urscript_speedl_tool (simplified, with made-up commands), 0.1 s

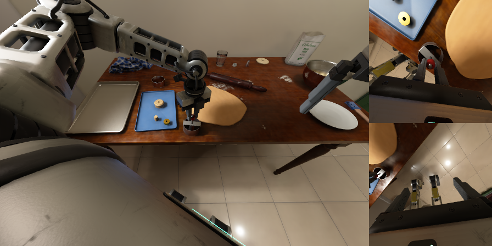R 293 169 145, 0 100 0, 86 0 -51, 110. L 32 374 331, 0 100 0, 88 0 47, 20. Head 30 52. Camera 1223, 0 78 62, 100 0 0

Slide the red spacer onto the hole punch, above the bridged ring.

right: speedl(in_tool([0.000, 0.000, 0.000, 0.00, 0.00, 0.00]), a=5)
right: rq_move(0)
left: speedl(in_tool([0.004, 0.002, 0.022, 0.00, 0.00, 0.00]), a=5)
left: rq_move(255)
set_head([0.00, 0.00])
